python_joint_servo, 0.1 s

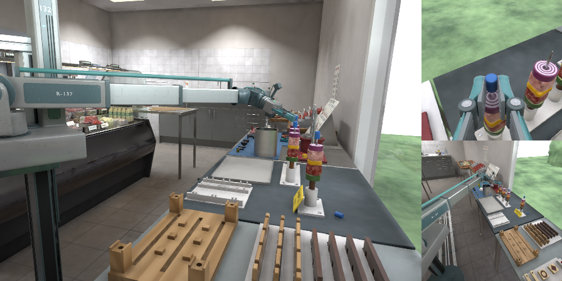R joints -76 89 250 250 -70 -76 -94, 494 932 1034, 94 0 -33, 0 -100 0, 13. Torso joints 632. Base. Camera 1110 -117 1167, -71 67 -20, 68 73 3
arm.servo_j([-1.329, 1.557, 0.250, 0.250, -1.225, -1.335, -1.639])
arm.gripper.move(0.013)
torso.move(0.632)
base.move(0.000, 0.000, 0.000)

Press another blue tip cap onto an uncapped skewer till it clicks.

arm.servo_j([-1.328, 1.569, 0.250, 0.250, -1.208, -1.340, -1.655])
arm.gripper.move(0.000)
